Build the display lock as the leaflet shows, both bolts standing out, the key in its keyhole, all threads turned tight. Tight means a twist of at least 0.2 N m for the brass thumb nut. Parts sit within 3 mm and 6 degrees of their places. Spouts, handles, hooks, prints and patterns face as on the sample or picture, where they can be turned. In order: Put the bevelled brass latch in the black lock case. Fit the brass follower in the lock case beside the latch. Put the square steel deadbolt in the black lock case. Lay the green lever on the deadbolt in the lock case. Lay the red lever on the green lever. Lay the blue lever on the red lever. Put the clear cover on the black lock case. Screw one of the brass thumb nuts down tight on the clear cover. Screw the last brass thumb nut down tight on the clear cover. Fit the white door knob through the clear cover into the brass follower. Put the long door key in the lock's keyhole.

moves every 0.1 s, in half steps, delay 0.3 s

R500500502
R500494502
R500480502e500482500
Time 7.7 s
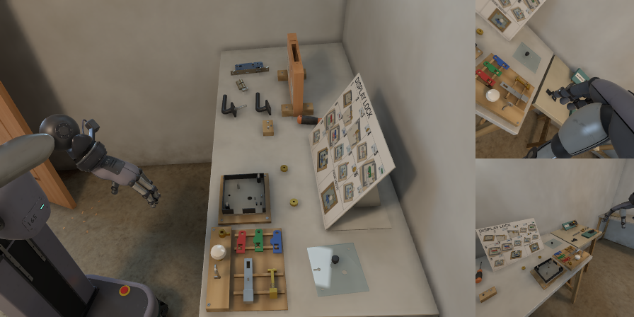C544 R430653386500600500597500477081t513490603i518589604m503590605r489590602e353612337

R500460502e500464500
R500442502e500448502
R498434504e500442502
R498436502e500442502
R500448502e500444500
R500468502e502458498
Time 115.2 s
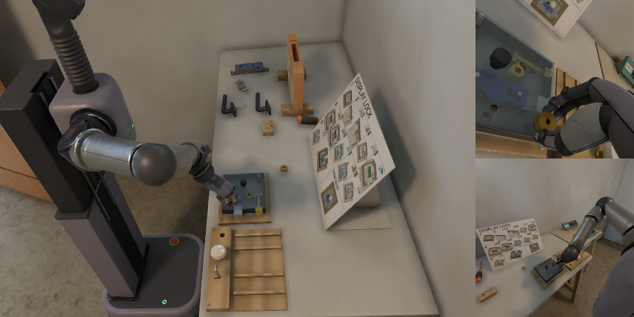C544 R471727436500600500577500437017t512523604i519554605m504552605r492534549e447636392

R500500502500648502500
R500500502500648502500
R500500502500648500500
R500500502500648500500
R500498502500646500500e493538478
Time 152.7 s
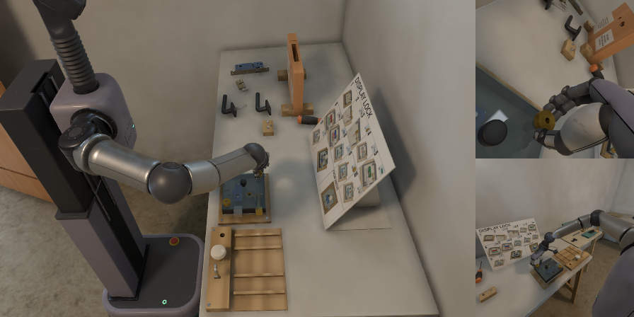C544 R496726463500600500523500597021t512523604i520557605m505555605r492537547e449650390

R500500502500460500500t500497500m500503500r500499504
R500500502500426500500r500499504
R500500502500394500500r500499504
R498498501500368498500
R497498503502358500500r500499502
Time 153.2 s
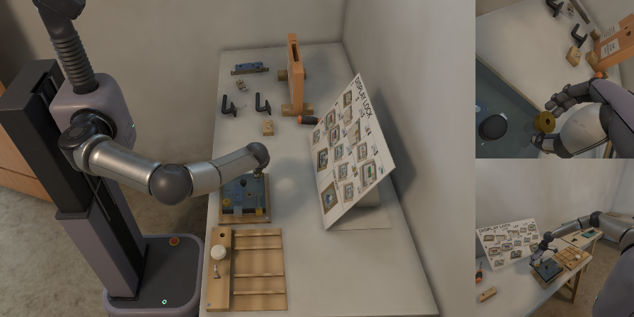C544 R496726463500600499509501600031t513518604i520561605m505561605r492535551e450655391

R497498503502354500500
R497498503502352500500
R497496503500352500500
R495496503500352500500
R496496501498354500500
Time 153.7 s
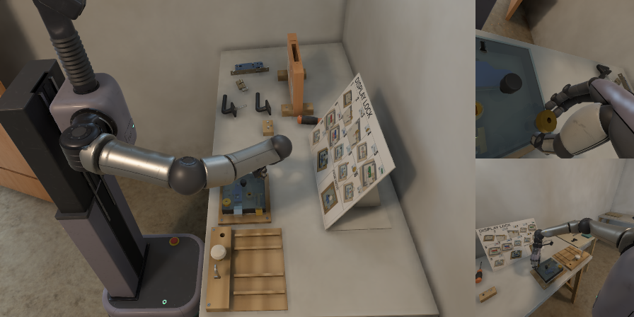C544 R496726463501600500429501570031t513518604i520561605m505561605r492534555e458662412

R498496501498354500500
R498496500498354500500
R500496500498352500500
R500498500498352500500
R498498500498352500500
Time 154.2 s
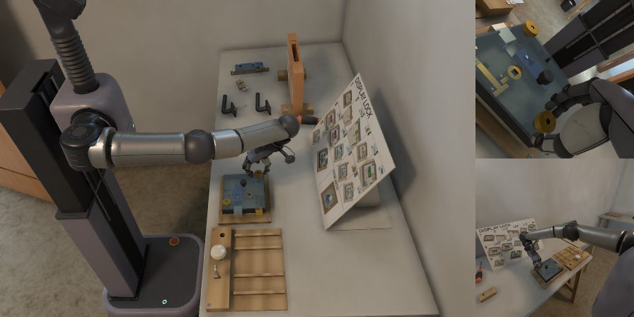C544 R496726463501600501402501478031t513518604i520561605m505561605r492534555e459662434

R498498500498354500500
R498498500500354500500
R498498501500354500500
R498498501500354500500
R498498501500354500500
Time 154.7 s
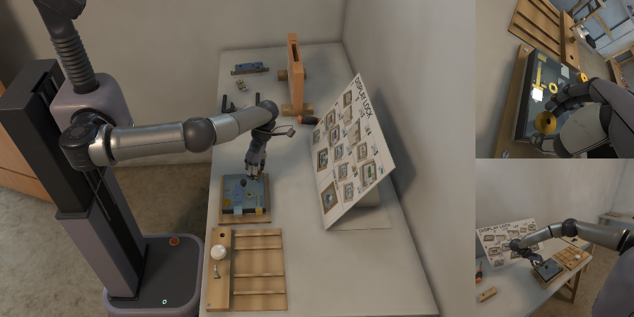C544 R496726463500600500466500406031t513518604i520561605m505561605r492534555e460653432

R496498501500354500500
R496498501500354500500
R496498501498354500500
R496498501498354500500
R496498501498354500500e470470410
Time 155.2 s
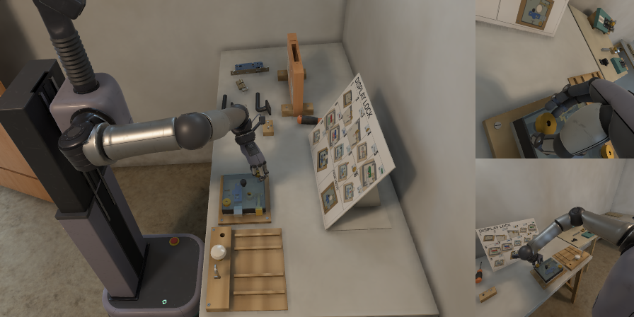C544 R497726463500600501561500420031t513518604i520561605m505561605r492534555e458641420

R495498503500354500500
R496498501500362500500
R496498501500398500500
R498498501
hold
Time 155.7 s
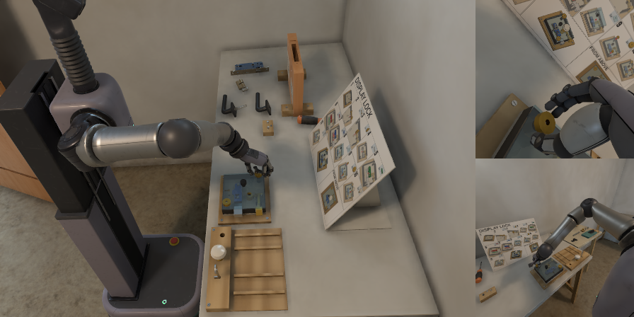C544 R496726463500600500600501507031t513518604i520561605m505561605r492534555e453634404

Rt500504500i500496500m500496500
Rm500495500
Rt500504500i500495500m500495500
R500498502500500500500t500504500i500495500m500495500
Ri500495500m500495500
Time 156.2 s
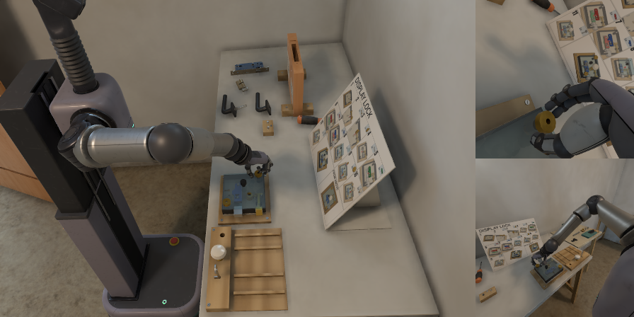C544 R496726463500600499591500541027t513519604i520559605m505559605r492534555e451632402

Ri500499499m500499499
Rt501511497i499496498m500496498r500500499
Rt502519494i499492497m500493496r500500497
R498498501500502500500t502520493i499491497m500491496
R500500502500516500500t502520493i499489497m499490496
R500500502500538500500r500500498e507516504
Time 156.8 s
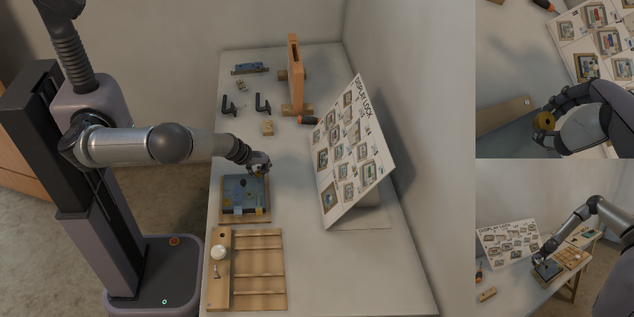C544 R496726463500600499591501541019t513523604i520555605m505554605r492534554e451632402

R499500504500574500500r500500498
R500500502500608500500i498490497m500492497r500500498
R500500502500632500500
R500500502500642500500t504520493r500500498
R500500502498646500500e529542585
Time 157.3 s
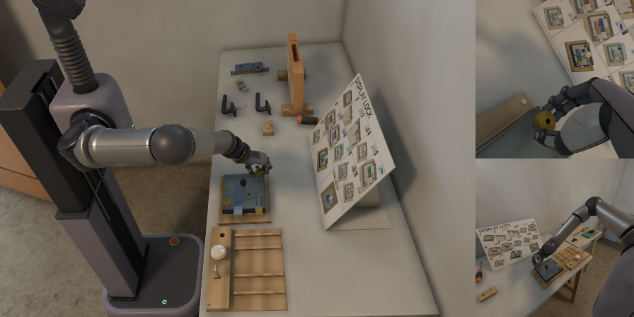C544 R496726463499600500599501511017t512524604i521554605m504553604r492534550e453635404

R498500501498648500500
R498500501498648500500r500501499
R498500501498648500500
R500500502500648500500
R500500502500650500500
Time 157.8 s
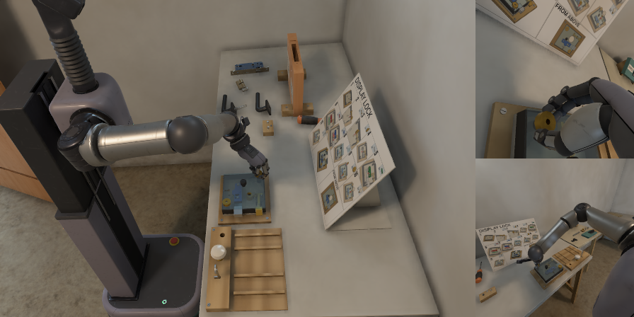C544 R496726463500600501564501423018t512523604i520553605m505553604r492534548e459643420

R500500502500650502500r500501499
R498500501500648502500
R498500501500648502500e496546542
R498500501500648500500
R500500500500648500500
